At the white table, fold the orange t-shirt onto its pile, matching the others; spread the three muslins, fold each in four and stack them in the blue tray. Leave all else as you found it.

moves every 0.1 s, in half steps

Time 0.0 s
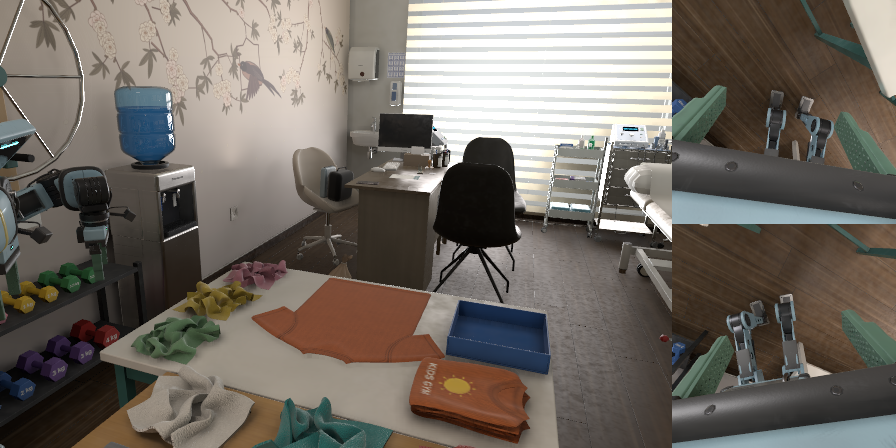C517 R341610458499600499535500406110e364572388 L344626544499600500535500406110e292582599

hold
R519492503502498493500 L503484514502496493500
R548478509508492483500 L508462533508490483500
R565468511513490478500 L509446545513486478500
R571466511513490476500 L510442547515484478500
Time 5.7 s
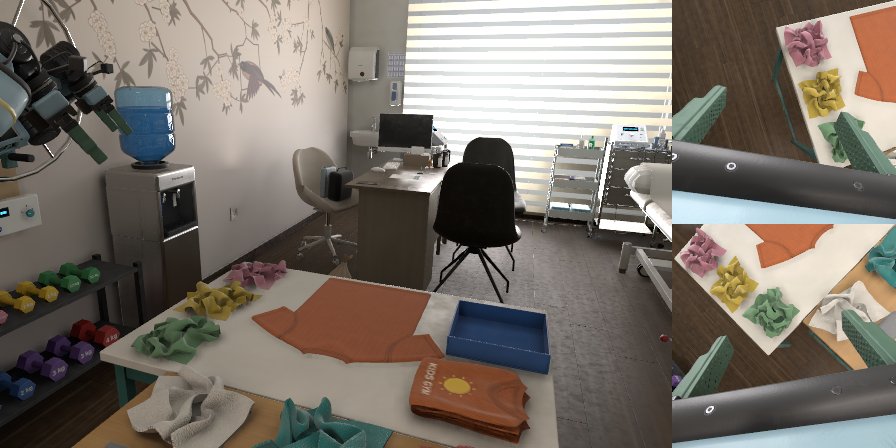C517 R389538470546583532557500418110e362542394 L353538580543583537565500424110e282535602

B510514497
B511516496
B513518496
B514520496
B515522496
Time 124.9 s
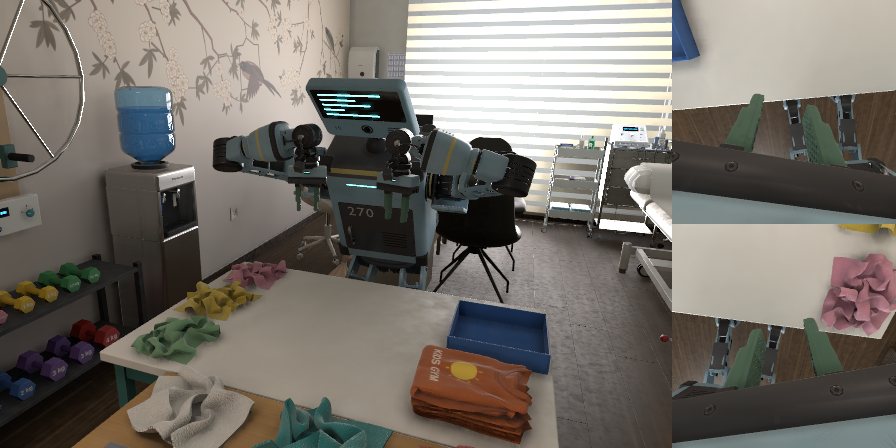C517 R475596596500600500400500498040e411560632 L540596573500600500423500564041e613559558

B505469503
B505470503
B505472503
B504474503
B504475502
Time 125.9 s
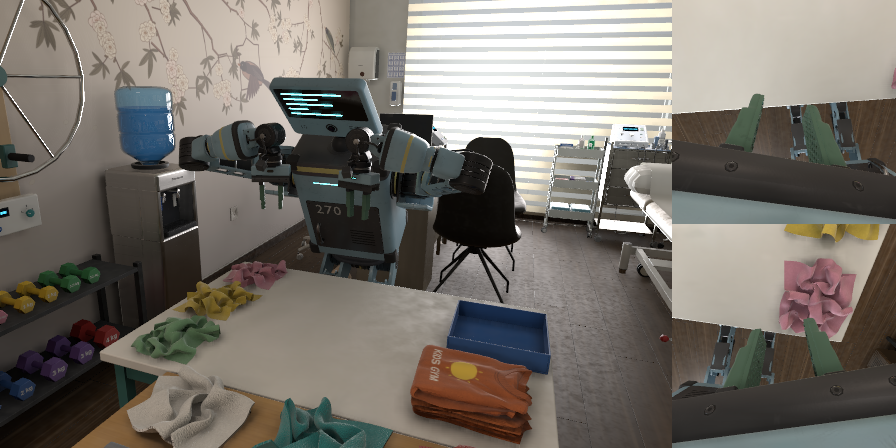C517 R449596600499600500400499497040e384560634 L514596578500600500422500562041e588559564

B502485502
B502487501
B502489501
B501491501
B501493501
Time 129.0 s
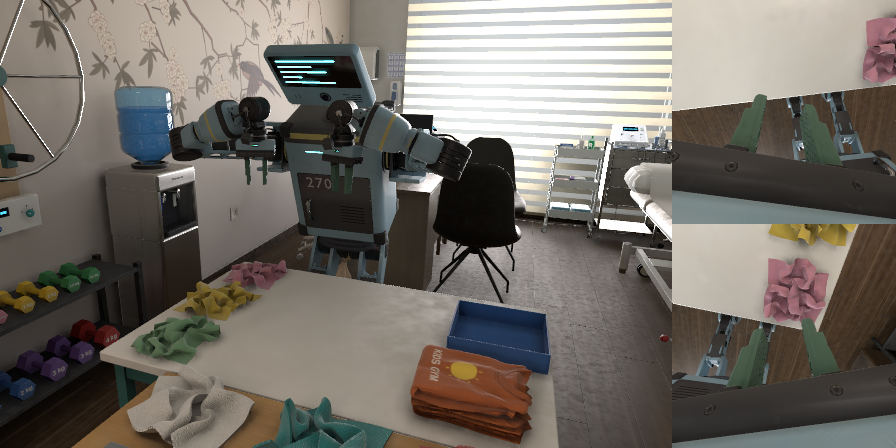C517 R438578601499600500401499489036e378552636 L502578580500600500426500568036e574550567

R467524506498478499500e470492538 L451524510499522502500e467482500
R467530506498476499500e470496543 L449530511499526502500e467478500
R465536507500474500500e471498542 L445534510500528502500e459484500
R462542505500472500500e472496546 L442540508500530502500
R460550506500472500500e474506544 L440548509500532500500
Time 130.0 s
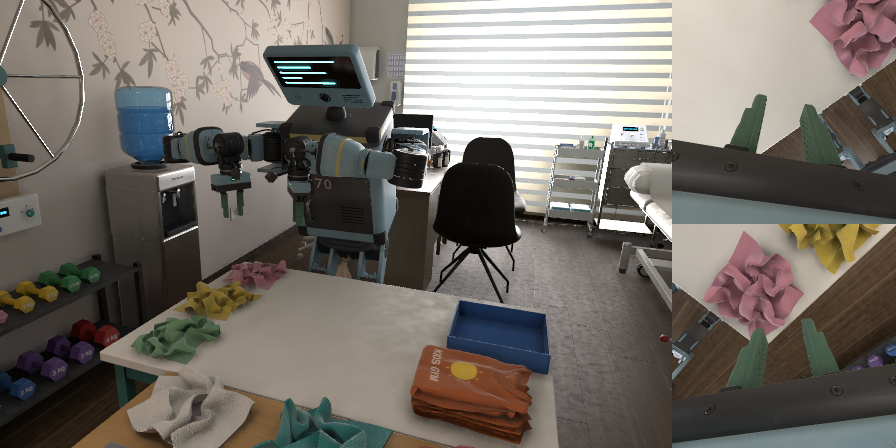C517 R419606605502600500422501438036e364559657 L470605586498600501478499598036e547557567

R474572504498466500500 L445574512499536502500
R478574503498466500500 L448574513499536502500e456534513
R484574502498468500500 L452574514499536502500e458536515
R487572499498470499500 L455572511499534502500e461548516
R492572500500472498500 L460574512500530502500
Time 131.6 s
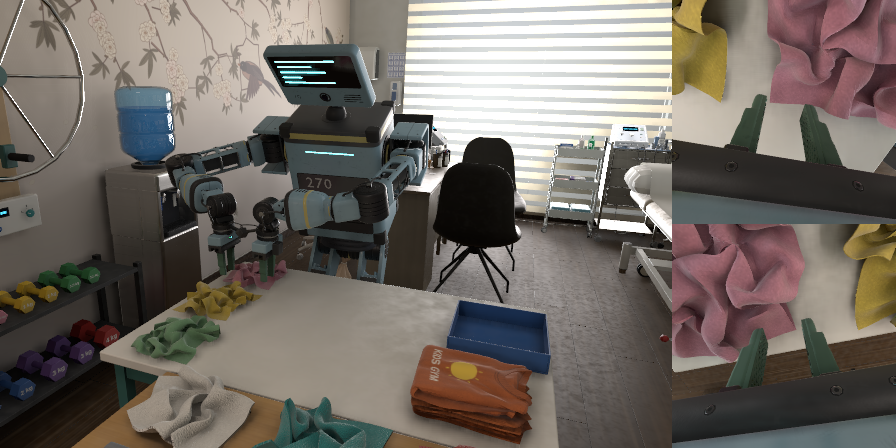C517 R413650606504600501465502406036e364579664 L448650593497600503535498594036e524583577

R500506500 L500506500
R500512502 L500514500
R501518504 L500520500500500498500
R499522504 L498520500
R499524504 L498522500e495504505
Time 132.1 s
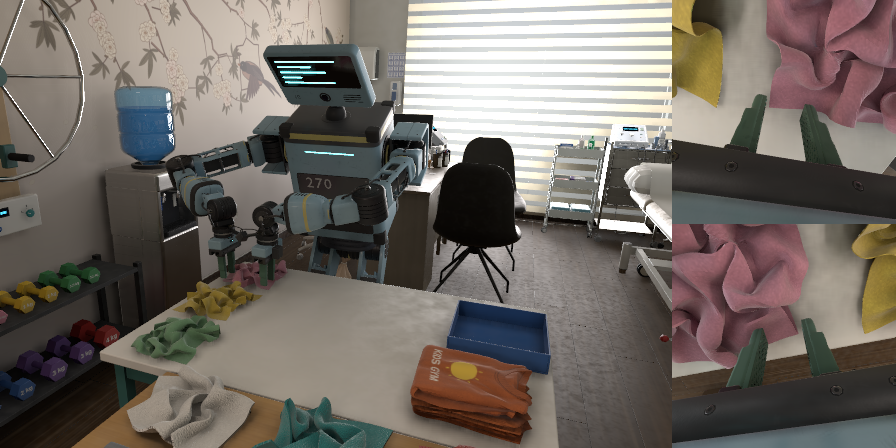C517 R413654607504600501465502406036e364580664 L448653593498600503535498594036e523585578

R499522504500500502500 L500522500
R501518504 L500518500
R501516504 L500516500
L500508500
L500508500500498498500
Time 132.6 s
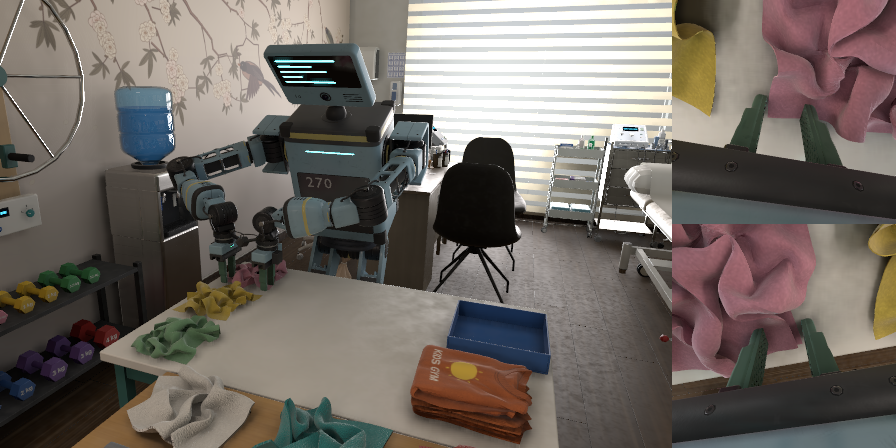C517 R413657607503600501465502406035e365582664 L448657593498600503535498594035e523586579

hold
hold
R503508512500500500522 L501508506498500500490
R505506519 L504508509498500500490
R504506516 L503508505500500500494
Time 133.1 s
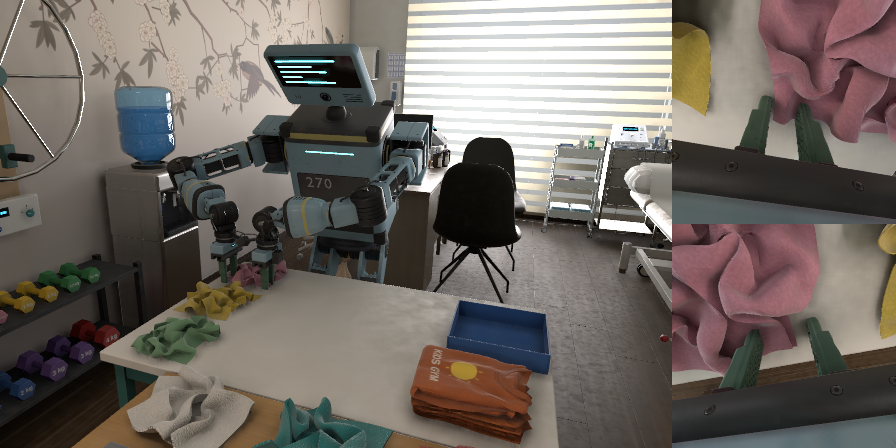C517 R413657609503600501465502406052e365582665 L448657594499600502534498594025e523586580

L502508501500500500500
hold
hold
hold
hold
R503506512500500500523 L503508503500500500490
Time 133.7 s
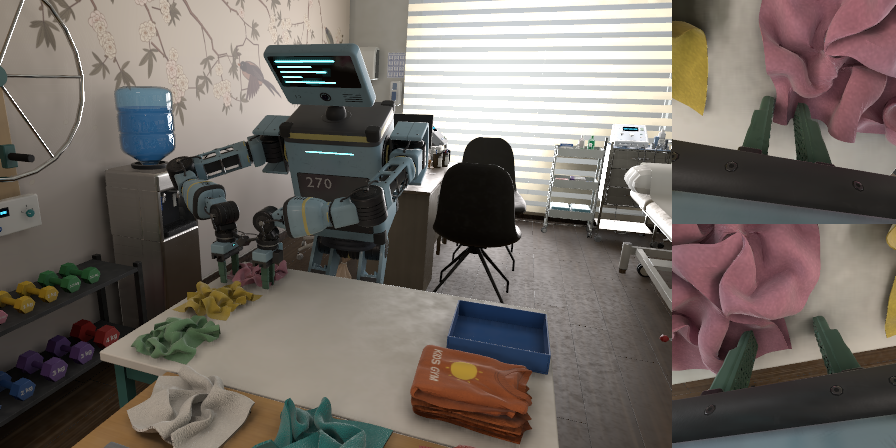C517 R413657610503600501465502406057e365582665 L448657594499600503534498594022e523586579

R507506521 L504508507
hold
hold
R499506502
hold
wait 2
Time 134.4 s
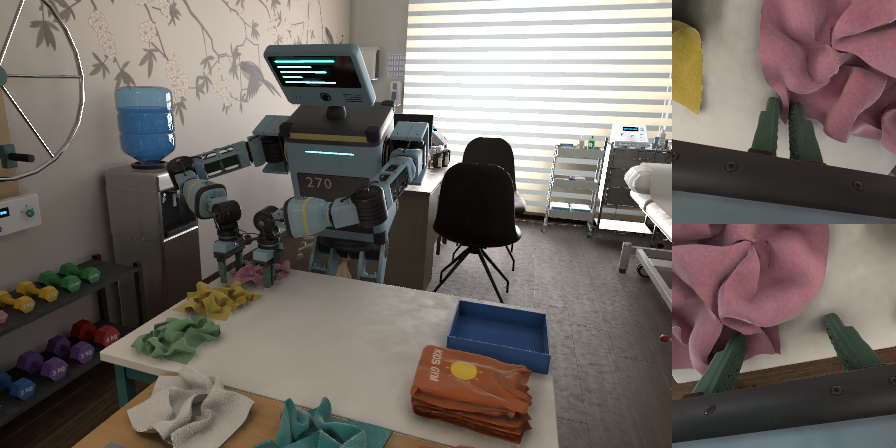C517 R414657612503600501465502406080e364582666 L448657595499600503535498594012e523587579

R502506510500500500520 L503508503500500500494
R504506517 L503508505500500500494
R504506516 L503508503
L502508501
hold
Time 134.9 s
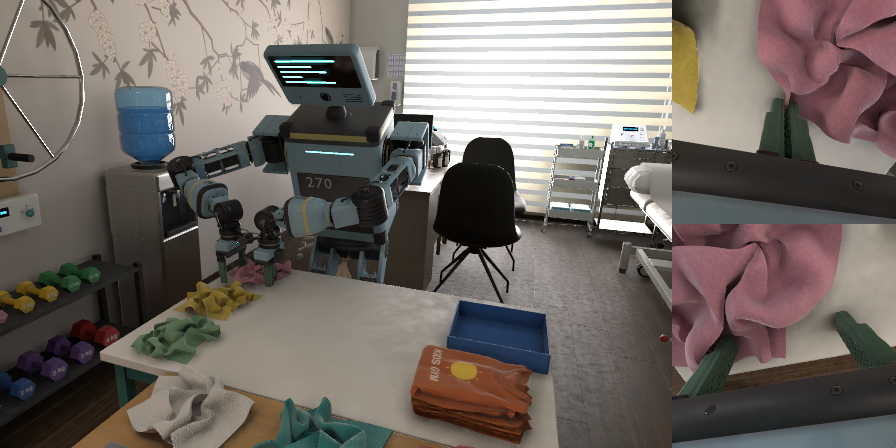C517 R415657615503600501465502406099e364582668 L449657596499600503535498594003e523587579

hold
hold
hold
R496490499500506500500
R494474500500512500500
R494462500500512500500
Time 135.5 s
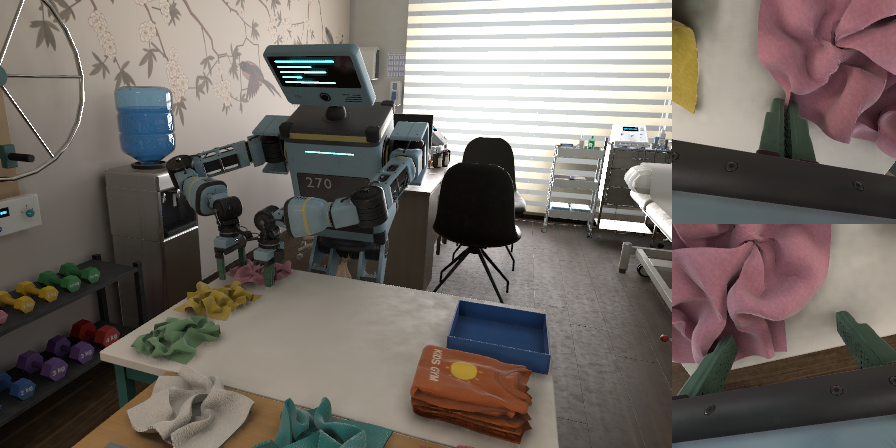C517 R415653615503600501460502408100e363581668 L449657596499600503535498594003e523587579

R496464499500512500500
R498478499e496484499
hold
R500500500502500500500
hold
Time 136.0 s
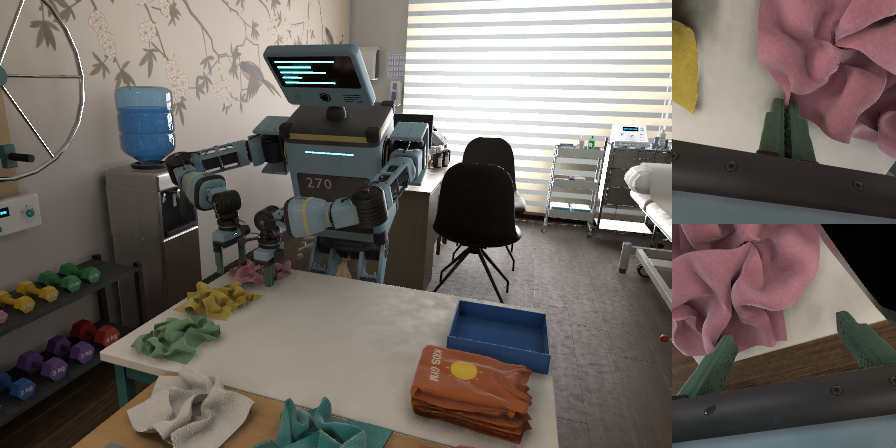C517 R414649615503600501456503410100e362578669 L449657596499600503535498594003e523587579

hold
R496502499500502500460
R493504498500506500460
R491504498500508500460
R489502497500508500460
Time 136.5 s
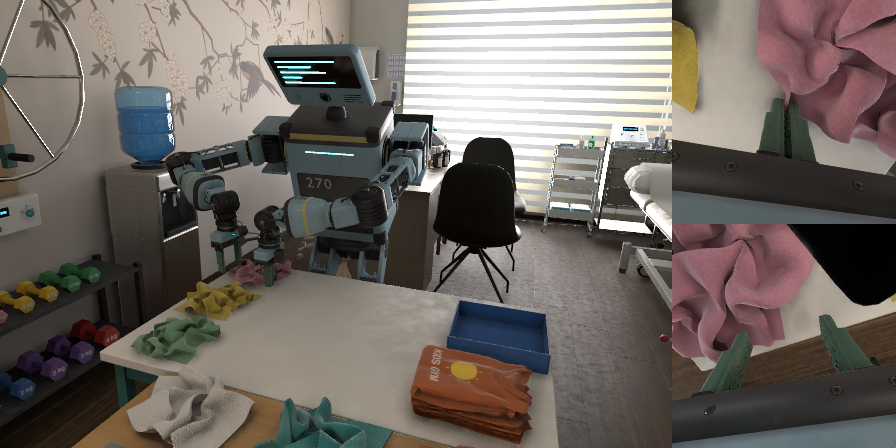C517 R413650615503600501452503412062e362578669 L449657596499600503535498594003e523587579

R489502497500510500460
R489504497500510500471
R491504498500508500500
R493502498500506500500
hold
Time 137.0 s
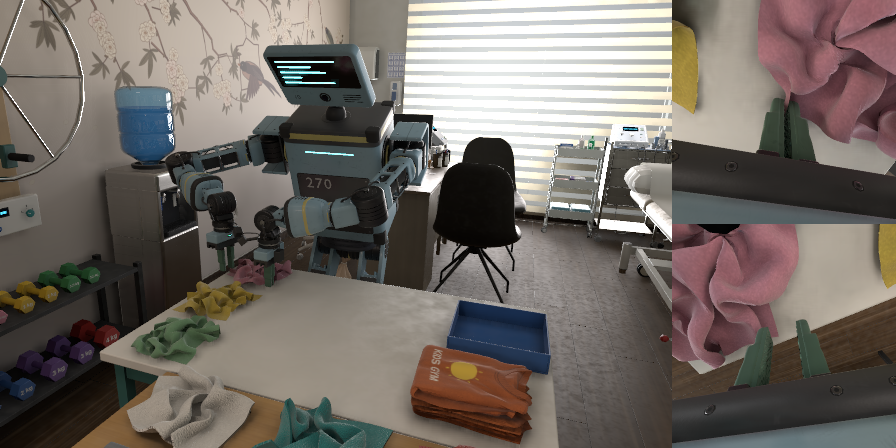C517 R410650614503600501446502416025e362578671 L449657596499600503535498594003e523587579

hold
hold
R500510500
R500518498
R500522498
R500522500
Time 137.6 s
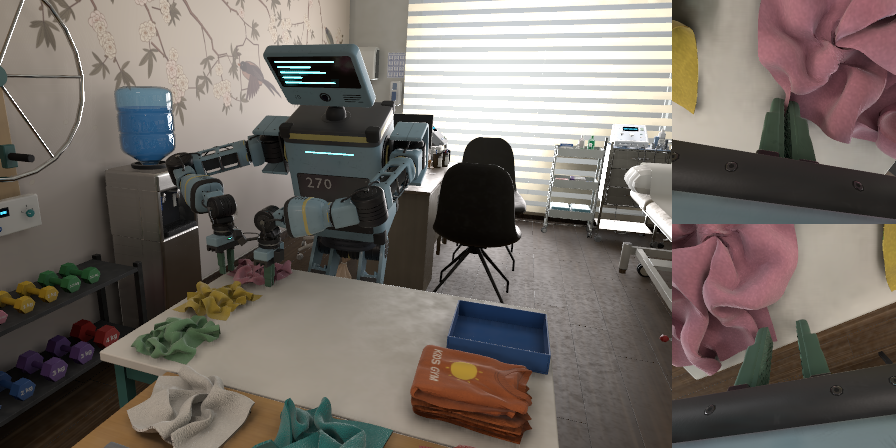C517 R411653614503600501446502416025e362579670 L449657596499600503535498594003e523587579

R501516504
R503510505
R510506514
R514504521
R511504518
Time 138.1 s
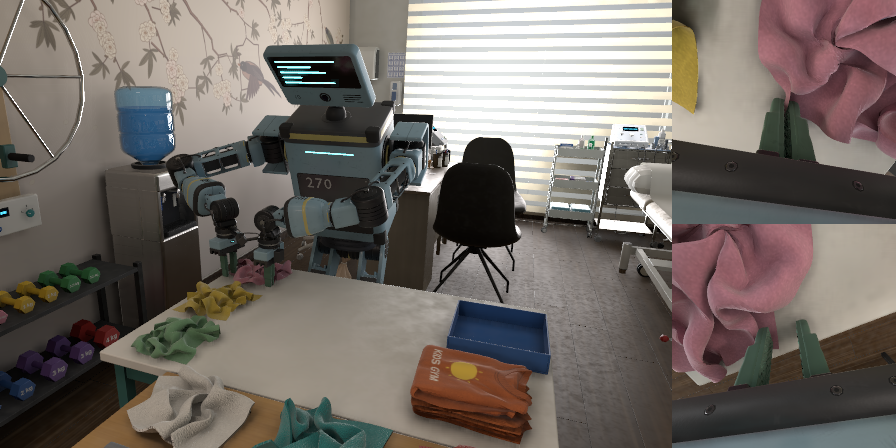C517 R412656617503600501446502416025e362581671 L449657596499600503535498594003e523587579

R505504511
R503508505
R503510503
hold
hold
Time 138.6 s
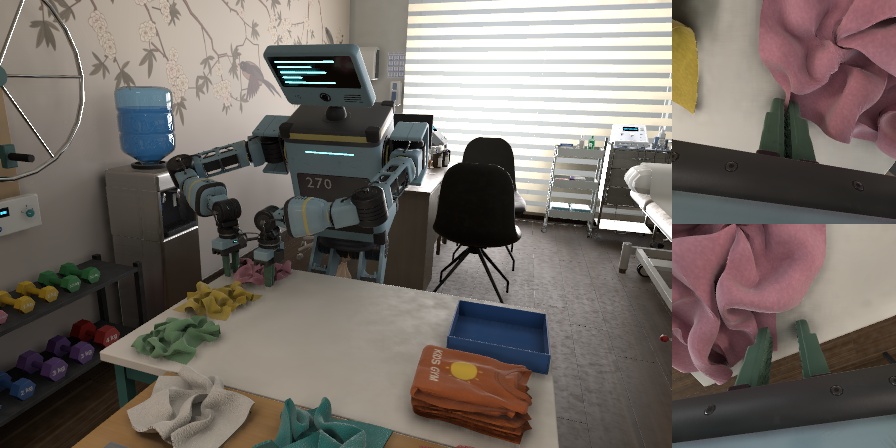C517 R413657619503600501446502416025e362581672 L449657596499600503535498594003e523587579

R496506493
R494506485
R491506480
R490506478
R490504478
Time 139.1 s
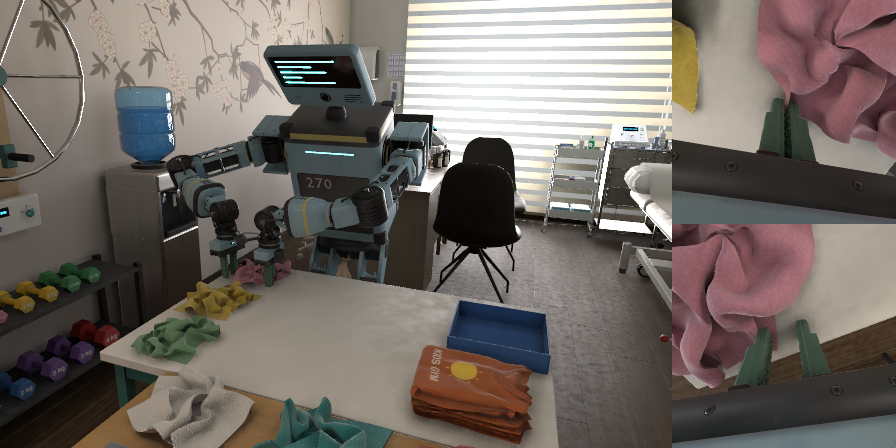C517 R412657615503600502446503416026e363581670 L449657596499600503535498594003e523587579

R490504478
R491504480
R491504480
hold
R497504495
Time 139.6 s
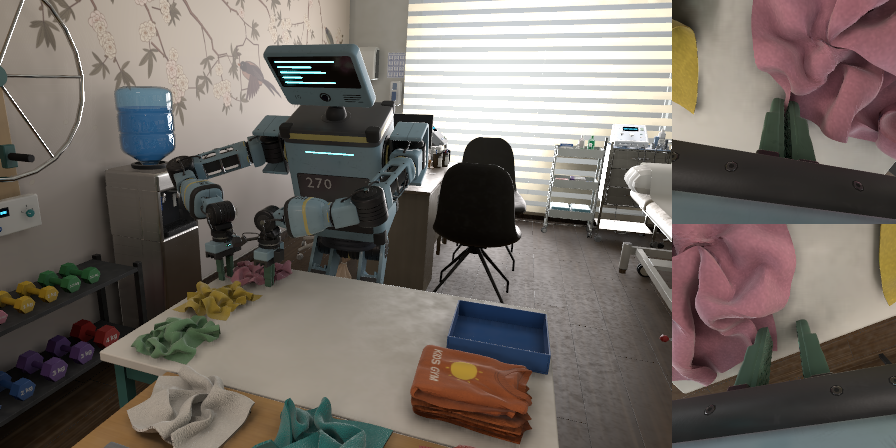C517 R410657611503600501446503416026e364582668 L449657596499600503535498594003e523587579

hold
hold
R498496499500500500514
R498488500
R500482500
R501480504
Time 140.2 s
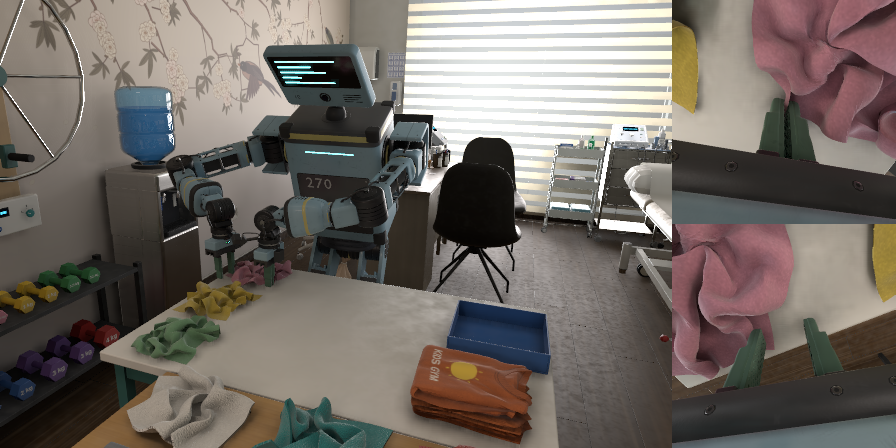C517 R410654611503600501446503416040e363581668 L449657596499600503535498594003e523587579

R502480508
R505484511
R510488516e495488505
R514492523
R515500527
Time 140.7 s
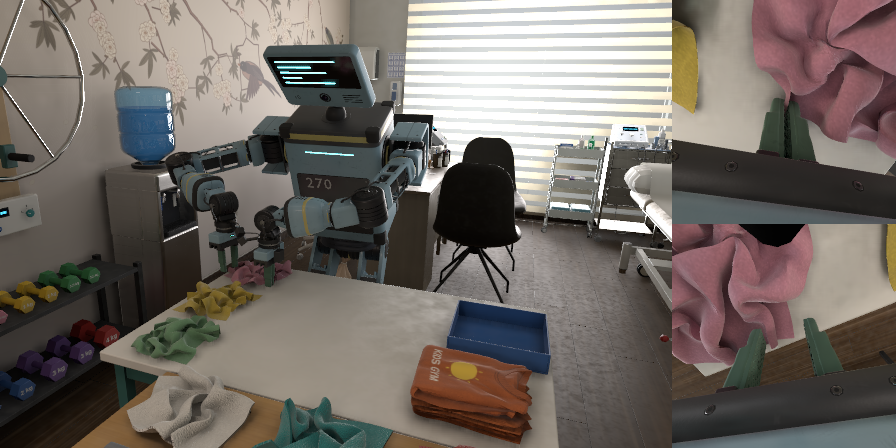C517 R413651615503600501446502416040e362578670 L449657596499600503535498594003e523587579

R517508525
R513514519
R509518512
R504520507
R500520502
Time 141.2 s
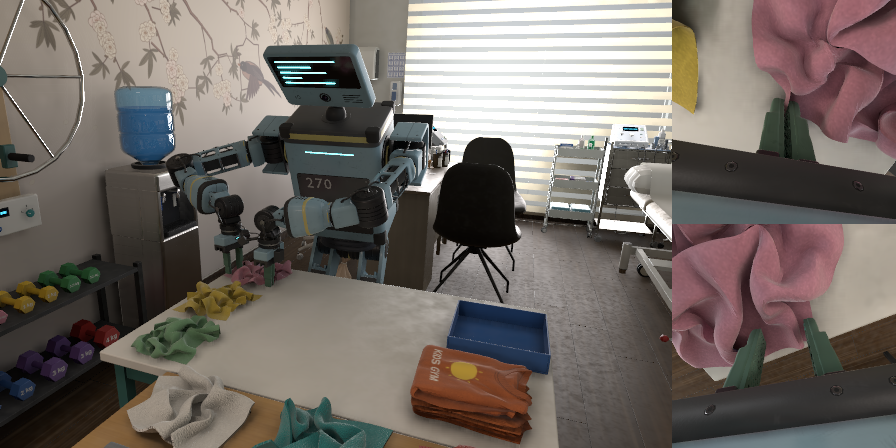C517 R415655619503600501446503416040e362580672 L449657596499600503535498594003e523587579

R500520500
R502518500
R500512500
hold
hold
hold
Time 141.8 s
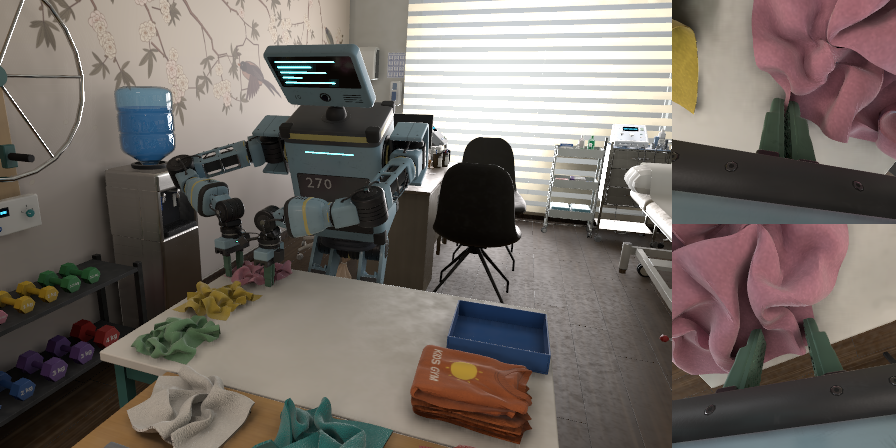C517 R415657619502600501446502416039e363581671 L449657596499600503535498594003e523587579

R507508511501500498524
R511508518
R508508516
hold
hold
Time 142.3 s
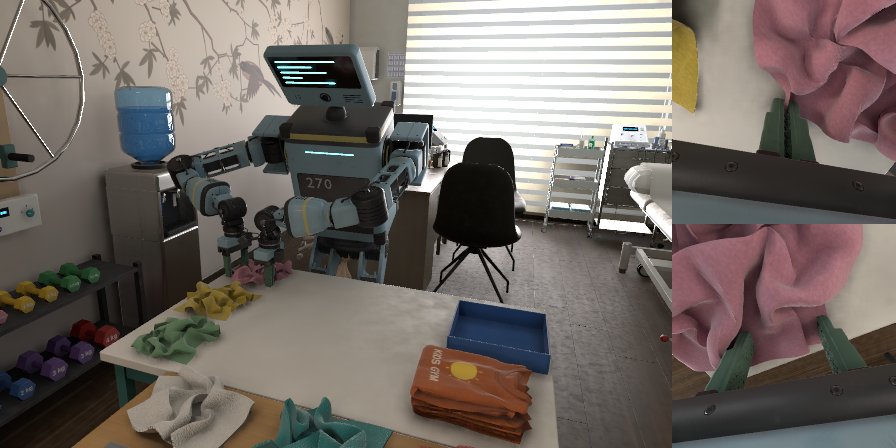C517 R417657622503600500446502416063e362582672 L449657596499600503535498594003e523587579

R500508502
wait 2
R501508504502500500524
R507508511
R511508518
R508508515
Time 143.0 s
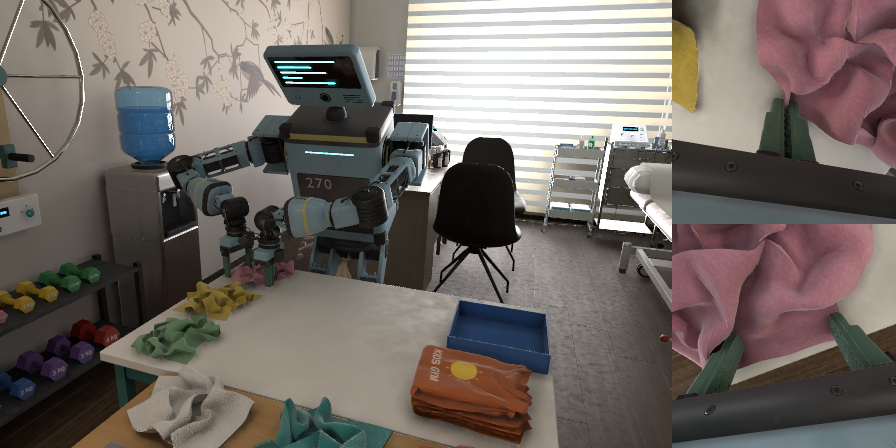C517 R418657624502600500446501416088e362582673 L449657596499600503535498594003e523587579

hold
hold
hold
hold
hold
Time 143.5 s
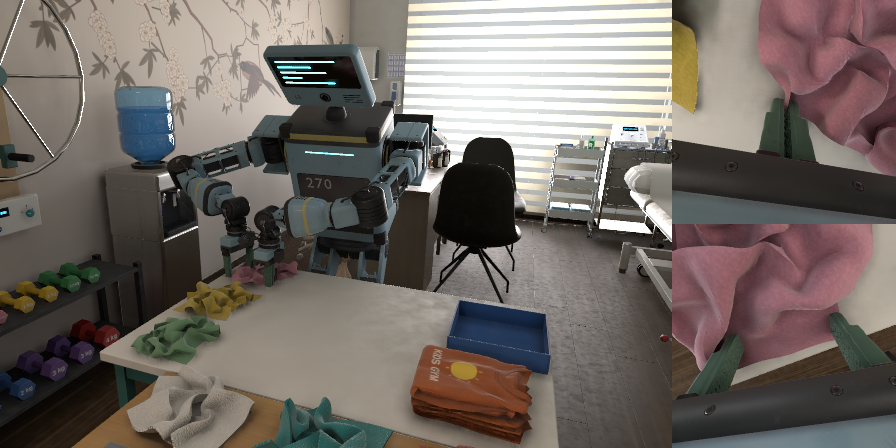C517 R418657624502600500446501416088e362582673 L449657596499600503535498594003e523587579

hold
hold
hold
R499484502
R498466500
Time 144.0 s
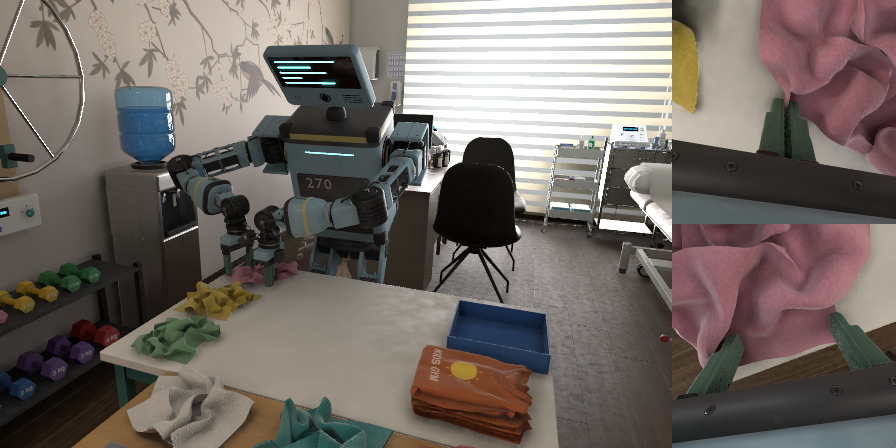C517 R418654624502600501446502416087e362582673 L449657596499600503535498594003e523587579

R497470497
hold
hold
hold
hold
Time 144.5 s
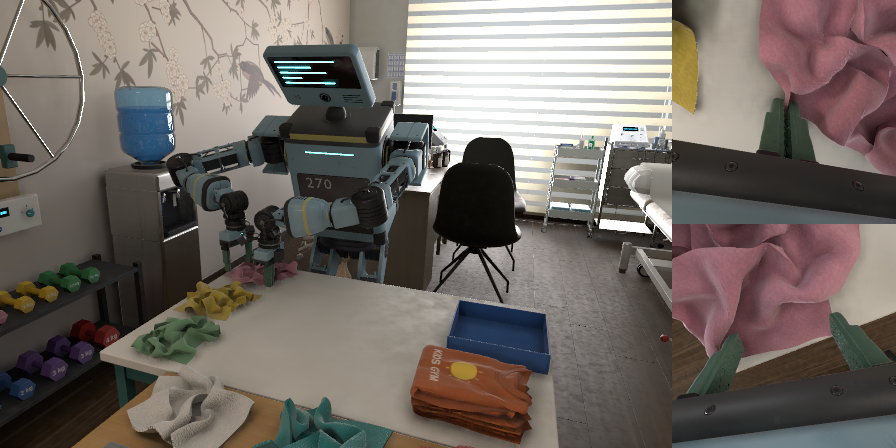C517 R418652624503600501446502416087e362580674 L449657596499600503535498594003e523587579

hold
R500502498
hold
R500500498
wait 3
R495498495500500500460
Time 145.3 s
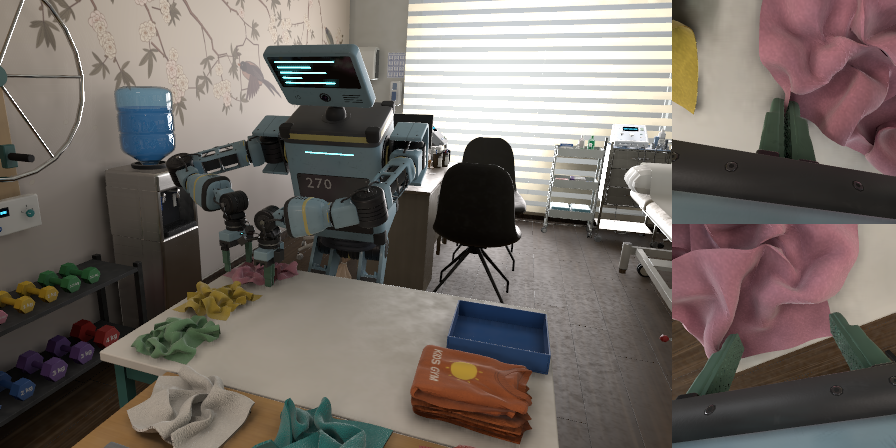C517 R418652624503600501446502416086e362580673 L449657596499600503535498594003e523587579

R492494492500500500460
R487494489502500500460
R486496487502500500469
R486498485
R485500483
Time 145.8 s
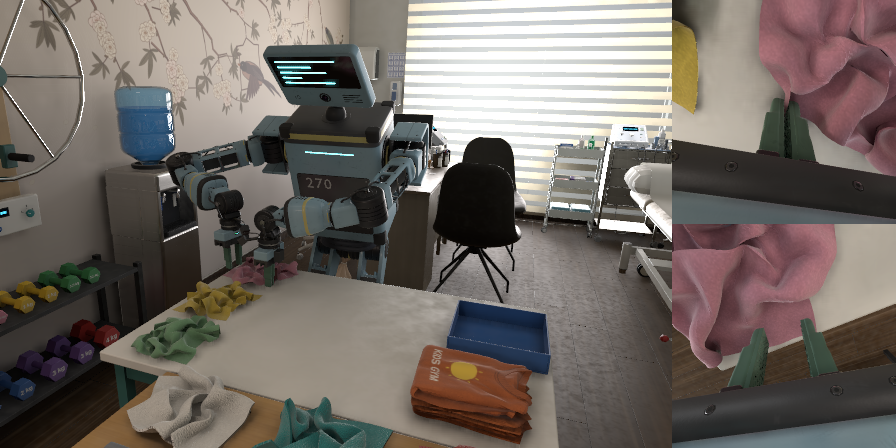C517 R415651620503600502446503416034e362579673 L449657596499600503535498594003e523587579

R483506482
R483510482
R488516484
R494518491e502500493
R499520496
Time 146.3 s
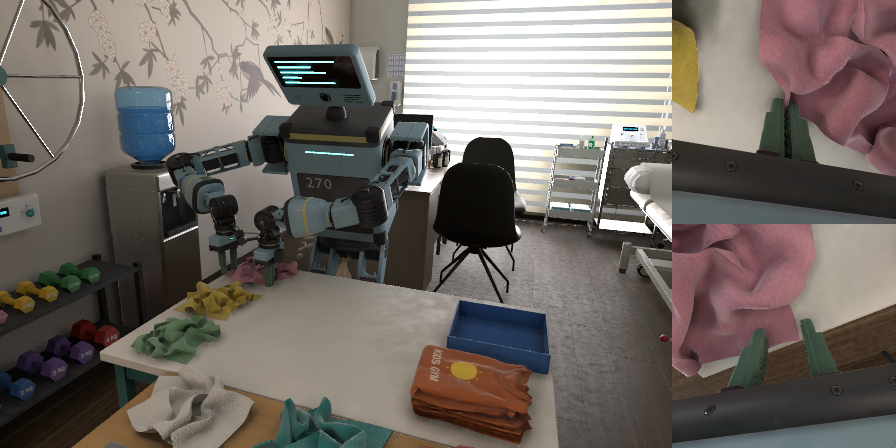C517 R411654617503600502446503416034e362579672 L449657596499600503535498594003e523587579

R500520498
R500520500
R500516500
hold
R500506500
hold
